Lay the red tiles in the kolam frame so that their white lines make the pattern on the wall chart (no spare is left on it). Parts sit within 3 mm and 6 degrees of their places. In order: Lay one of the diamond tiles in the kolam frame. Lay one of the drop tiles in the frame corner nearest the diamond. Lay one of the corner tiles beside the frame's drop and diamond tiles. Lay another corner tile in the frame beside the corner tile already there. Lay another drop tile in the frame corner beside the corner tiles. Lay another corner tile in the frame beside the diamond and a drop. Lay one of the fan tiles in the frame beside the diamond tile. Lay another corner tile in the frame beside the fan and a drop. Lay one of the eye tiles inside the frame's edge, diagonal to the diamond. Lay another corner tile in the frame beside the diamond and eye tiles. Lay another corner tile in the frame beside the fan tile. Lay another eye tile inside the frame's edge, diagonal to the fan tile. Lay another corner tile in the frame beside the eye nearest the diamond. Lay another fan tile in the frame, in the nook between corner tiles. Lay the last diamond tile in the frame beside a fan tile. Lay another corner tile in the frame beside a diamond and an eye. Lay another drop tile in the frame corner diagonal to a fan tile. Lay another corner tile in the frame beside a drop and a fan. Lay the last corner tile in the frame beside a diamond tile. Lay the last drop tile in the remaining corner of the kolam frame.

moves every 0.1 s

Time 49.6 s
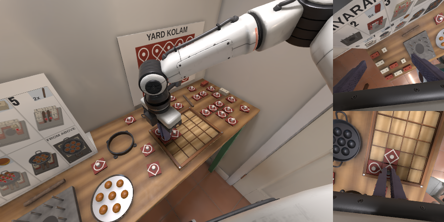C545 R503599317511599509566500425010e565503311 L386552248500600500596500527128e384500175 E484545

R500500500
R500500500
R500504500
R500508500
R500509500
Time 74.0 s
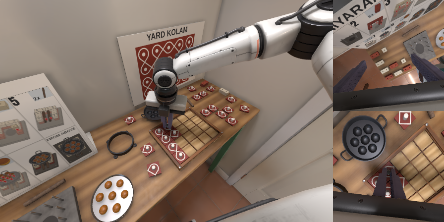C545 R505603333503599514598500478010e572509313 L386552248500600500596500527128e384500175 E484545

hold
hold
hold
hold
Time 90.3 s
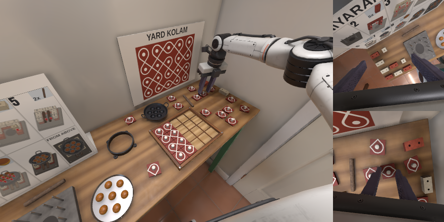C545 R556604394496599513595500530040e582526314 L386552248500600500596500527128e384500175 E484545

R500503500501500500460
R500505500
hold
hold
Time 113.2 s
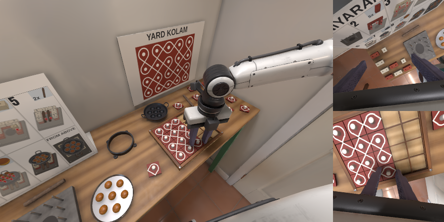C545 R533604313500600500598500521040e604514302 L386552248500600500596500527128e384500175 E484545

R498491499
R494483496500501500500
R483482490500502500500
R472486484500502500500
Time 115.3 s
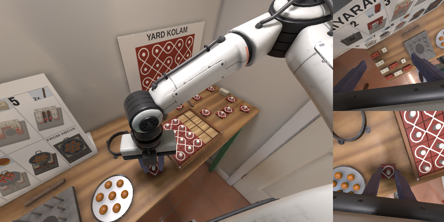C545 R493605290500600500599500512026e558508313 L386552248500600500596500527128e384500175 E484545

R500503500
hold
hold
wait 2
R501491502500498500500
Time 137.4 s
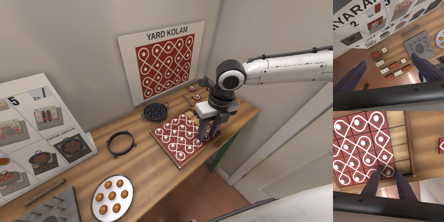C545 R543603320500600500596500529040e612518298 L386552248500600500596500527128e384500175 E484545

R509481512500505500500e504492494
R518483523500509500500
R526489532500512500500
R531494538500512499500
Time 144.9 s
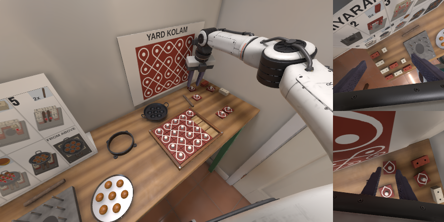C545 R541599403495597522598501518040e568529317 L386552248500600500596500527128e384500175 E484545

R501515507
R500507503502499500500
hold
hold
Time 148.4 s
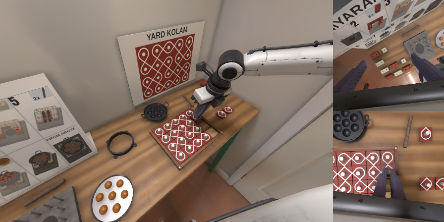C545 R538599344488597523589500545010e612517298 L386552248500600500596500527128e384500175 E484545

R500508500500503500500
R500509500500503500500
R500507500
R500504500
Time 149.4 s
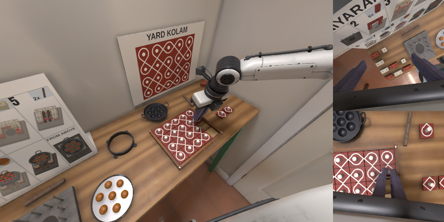C545 R538603344489597524591500542023e611518299 L386552248500600500596500527128e384500175 E484545

hold
hold
R501496501
R503488501498499499500
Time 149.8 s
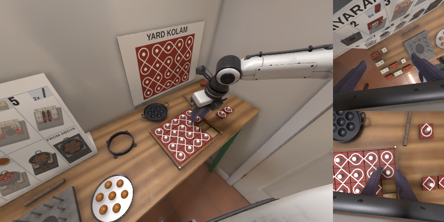C545 R538602344489597523591500542040e611518298 L386552248500600500596500527128e384500175 E484545

R510483504497499499500
R522484509496499498500
R532488513495499497500e508497492
R537493515495499497500e510500491
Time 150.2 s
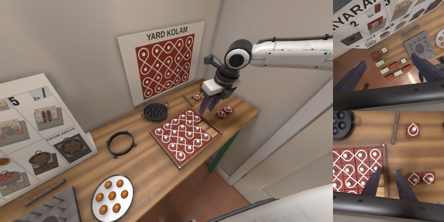C545 R549595349492598517590500544040e614517296 L386552248500600500596500527128e384500175 E484545

R540497516495500498500e509502492
R541500516495500497500
R540501516495499497500
R540503516495499497500
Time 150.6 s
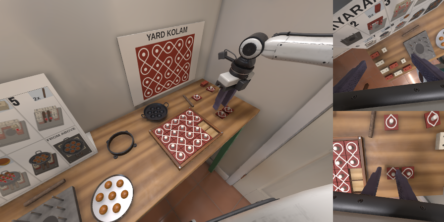C545 R564595355495599509590500544040e617518293 L386552248500600500596500527128e384500175 E484545

R539507516495499497500
R534512514495499497500
R526516511496499497500
R515518506497500497500
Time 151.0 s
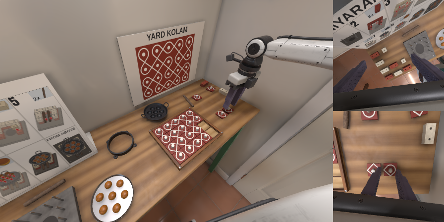C545 R579600361498600501589501546040e616521295 L386552248500600500596500527128e383500175 E484545

R506515503e494500506
R501508501500500499500
hold
hold
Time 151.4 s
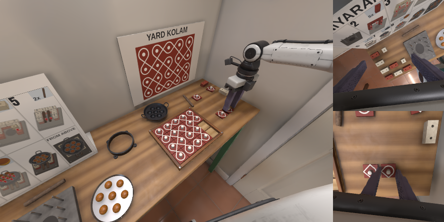C545 R581604361500600500589500546040e615521296 L386552248500600500596500527128e384500175 E484545

hold
R500502500500500500460
R500504500
R500504500
hold
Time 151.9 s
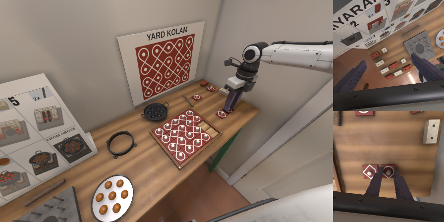C545 R580605361500600500589500546019e615522296 L386552248500600500596500527128e384500175 E484545

hold
hold
hold
hold
R499490499
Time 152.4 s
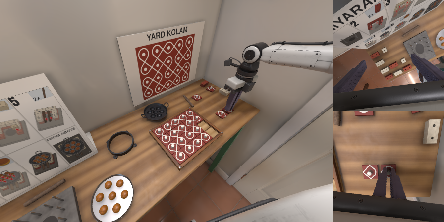C545 R580605361500600500589500546010e615522296 L386552248500600500596500527128e384500175 E484545

R496481498
R488476492
R480478485
R473483480
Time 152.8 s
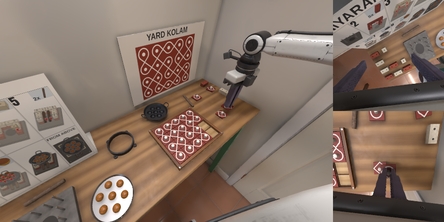C545 R576596358500600501589500546010e616519295 L386552248500600500596500527128e384500175 E484545

R468489477
R466495475e496493502
R465499475e494492503
R465501474e493495505
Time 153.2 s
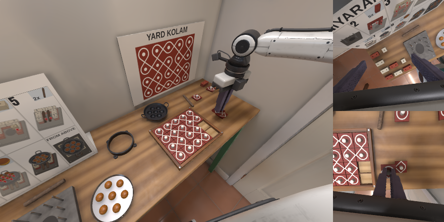C545 R559593346501600501589499546010e614516295 L386552248500600500596500527128e384500175 E484545

R466503475e492496506
R469506477e489495508
R473510480
R481513486
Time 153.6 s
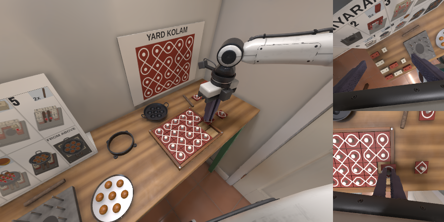C545 R546597336501600500589499546010e610514299 L386552248500600500596500527128e384500175 E484545

R490513492
R496508497
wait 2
R500500500
R500501500
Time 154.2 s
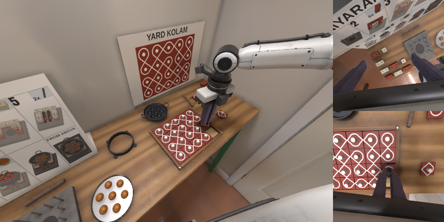C545 R544600335500600500589500546010e609515300 L386552248500600500596500527128e384500175 E484545

R500505500
R500508500500499500500
R500509500
R500507500
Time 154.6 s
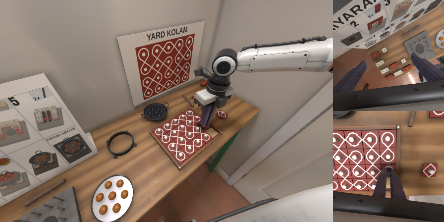C545 R544603335500600500588500547010e608516300 L386552248500600500596500527128e384500175 E484545

R500504500
hold
hold
R500501500500500500530
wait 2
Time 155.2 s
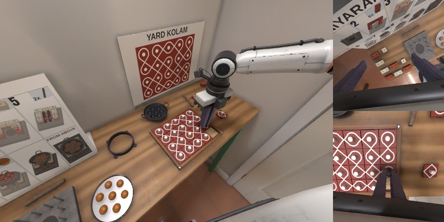C545 R544604335500600500589500547018e608517301 L386552248500600500596500527128e384500175 E484545

hold
hold
hold
R500495502
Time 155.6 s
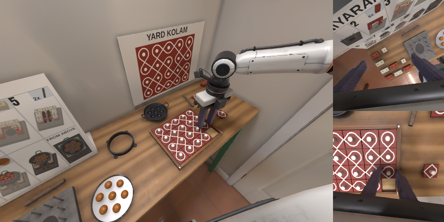C545 R544604335500600500588500547040e608517301 L386552248500600500596500527128e384500175 E484545

R500486505
R500481514
R500483527
R501488539e483495510
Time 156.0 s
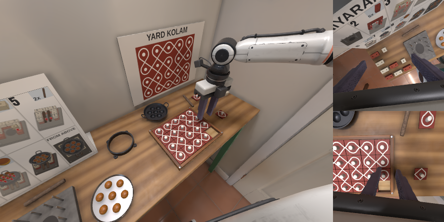C545 R545596344500600500588500547040e606515302 L386552248500600500596500527128e384500175 E484545

R501494546e477497514
R501497549
R501500549
R501502549501501500500
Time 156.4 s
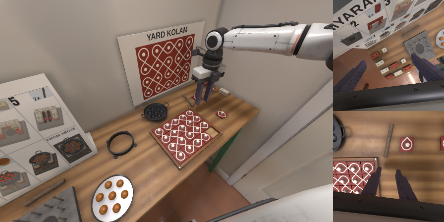C545 R545595363500600499588501547040e595516308 L386552248500600500596500527128e384500175 E484545

R501503549
R501507546
R501513540
R501517528
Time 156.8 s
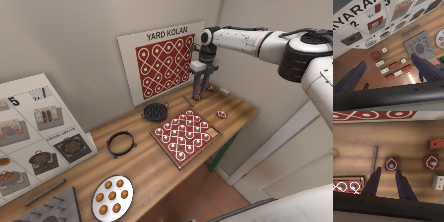C545 R546599383499600499589501546040e578523315 L386552248500600500596500527128e384500175 E484545

R501519515
R501515506
hold
R500502501
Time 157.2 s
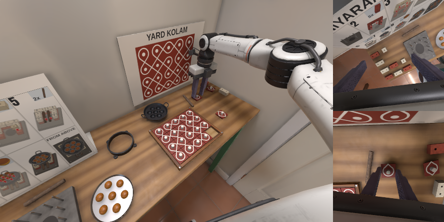C545 R546604386500600500589500546040e573528316 L386552248500600500596500527128e384500175 E484545

hold
hold
R500502500500500500460
R500504500
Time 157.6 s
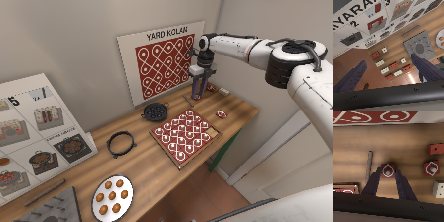C545 R546604386500600500589500546040e573528317 L386552248500600500596500527128e384500175 E484545

hold
R499501500
hold
hold
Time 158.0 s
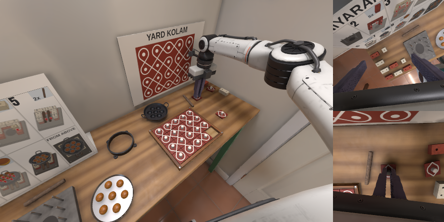C545 R546605386500600500589500546010e573528317 L386552248500600500596500527128e384500175 E484545

hold
hold
R500490498e501490500
R501480495
R502475485
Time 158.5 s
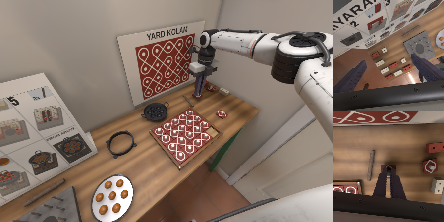C545 R546600384500600500589500546010e575524316 L386552248500600500596500527128e384500175 E484545

R503477472
R504483462
R505490455
R505496452e537488482
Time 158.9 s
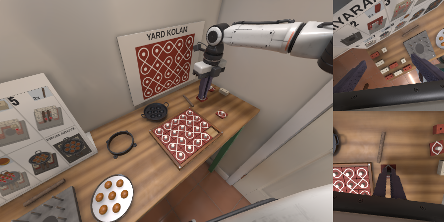C545 R547593367500600502589499546010e592516310 L386552248500600500596500527128e384500175 E484545

R505500452
R504501452
R505501452
R505501452e525499482
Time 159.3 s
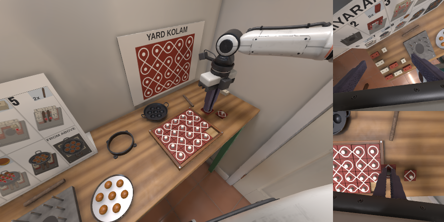C545 R549593346500600501589500546010e607514301 L386552248500600500596500527128e384500175 E484545

R505502453e522499482
R504506457
R503510464
R502513476
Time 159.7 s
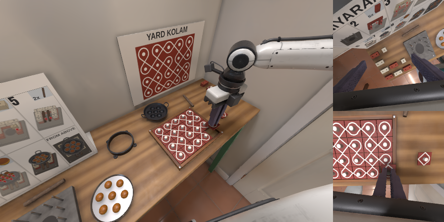C545 R551596329500600501589500546010e615515294 L386551248500600500596500527128e383500175 E484545

R502514486
R501509494
hold
R500500500
hold
R500501500
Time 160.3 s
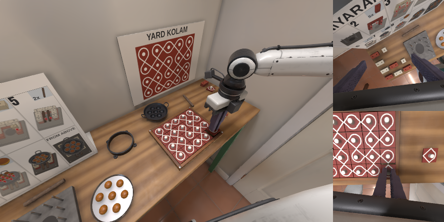C545 R551599327500600500589500546010e617517293 L386551248500600500596500527128e384500175 E484545

R500504500
R500508500500499500500
R500509500
R500507500
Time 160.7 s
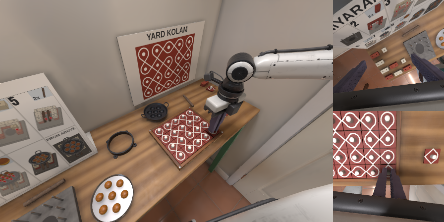C545 R551602326500600500588500547010e617518294 L386551248500600500596500527128e384500175 E484545

R500504500
hold
hold
R500501500500500500530
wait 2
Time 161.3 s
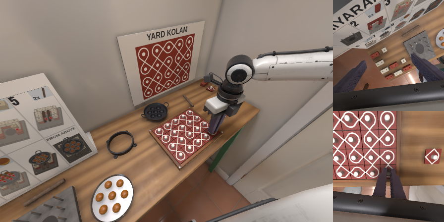C545 R551603327500600500588500547010e617518294 L386551248500600500596500527128e384500175 E484545

hold
hold
hold
R500495500
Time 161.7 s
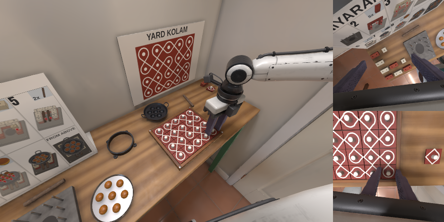C545 R551603326500600500588500547040e616518294 L386551248500600500596500527128e384500175 E484545

R500486500
R501477501
R502472502e501490496
R505469504e501489495
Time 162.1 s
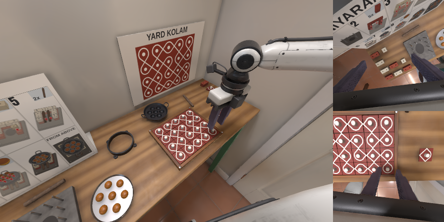C545 R552593327500600500588500547040e617516292 L386552248500600500596500527128e384500175 E484545

R508468506e503491494
R513473510
R519482514
R521491516
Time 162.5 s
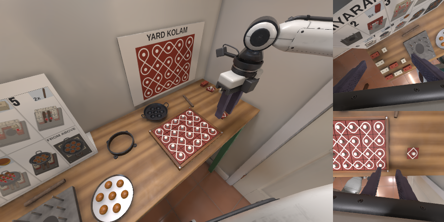C545 R558583332499600500588500547040e620514289 L386552248500600500596500527128e383501175 E484545

R520496516
R515499511
R507501505
hold
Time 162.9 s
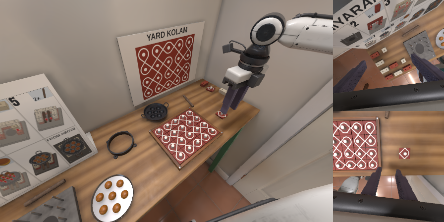C545 R563583336500600500588500547040e621516288 L386552248500600500596500527128e383501175 E484545

R500500500
hold
hold
hold
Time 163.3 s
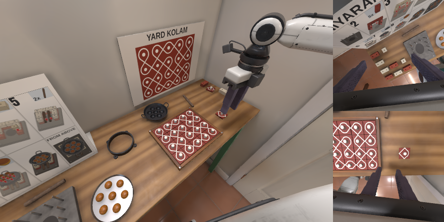C545 R563582336500600500588500547040e621516288 L386552248500600500596500527128e383501175 E484545

hold
hold
hold
hold
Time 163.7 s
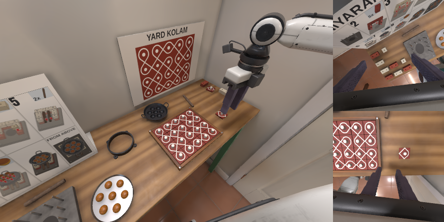C545 R563582336500600500588500547040e621516288 L386552248500600500596500527128e383501175 E484545

done
